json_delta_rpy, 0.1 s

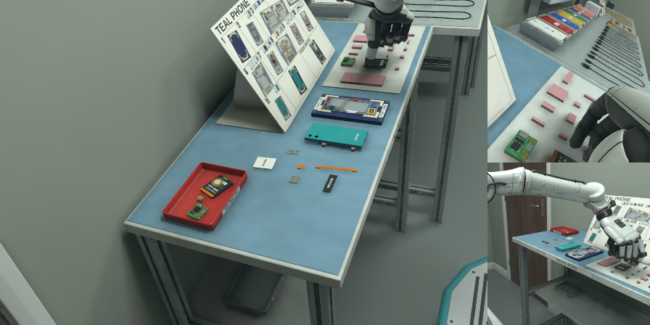R 588 -254 30, 16 2 -99, 4 -100 -1, 25, tips 23 34 154, 23 99 157, 9 62 105, -14 57 94, -30 56 84. Base. Camera 301 975 710, 41 -66 -63, -90 -41 -15

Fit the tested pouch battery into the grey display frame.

{"arm": {"position": {"x": 0.3, "y": 0.1, "z": -1.8}, "grip": 0.19}}
